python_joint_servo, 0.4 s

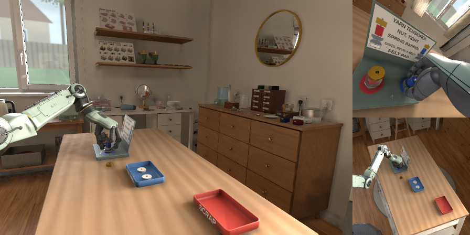R joints -70 32 80 -35 -97 61, 399 563 48, 0 0 -100, 100 0 0, 31, tips 20 31 149, 31 81 150, 8 81 149, -13 48 79. Torso joints 591. Base. Camera 698 -331 345, 0 98 -18, 100 0 2
arm.servo_j([-1.226, 0.562, 1.400, -0.608, -1.692, 1.068])
arm.gripper.move(0.031)
arm.move_thumb(0.020, 0.031, 0.149)
arm.move_index(0.031, 0.081, 0.150)
arm.move_middle(0.008, 0.081, 0.149)
arm.move_ring(-0.013, 0.048, 0.079)
torso.move(0.591)
base.move(0.000, 0.000, 0.000)

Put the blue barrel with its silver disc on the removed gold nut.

arm.gripper.move(0.015)
arm.move_thumb(0.020, 0.040, 0.147)
arm.move_index(0.031, 0.078, 0.149)
arm.move_middle(0.008, 0.078, 0.149)
arm.move_ring(-0.013, 0.048, 0.076)
